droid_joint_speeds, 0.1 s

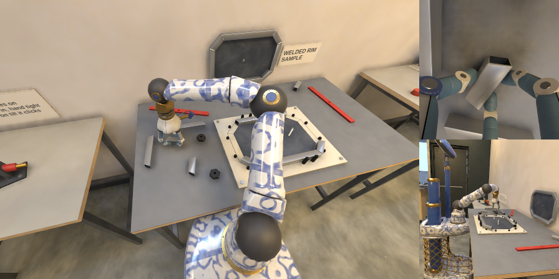R joints -151 -57 -92 98 -57 84 -95, 481 179 21, 1 0 -100, -95 31 0, 29, tips 0 -24 147, 18 13 146, -17 12 147. Torso joints 393. Base. Camera 15 133 563, 62 -15 -77, -24 -97 0

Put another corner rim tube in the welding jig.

[0.00, 0.00, 0.00, 0.00, 0.00, 0.00, 0.00, 0.92, 0.000, 0.000, 0.000, 0.000, 0.000, 0.000, 0.000, 0.000, 0.000, 0.000, 0.000, 0.000, 0.00]
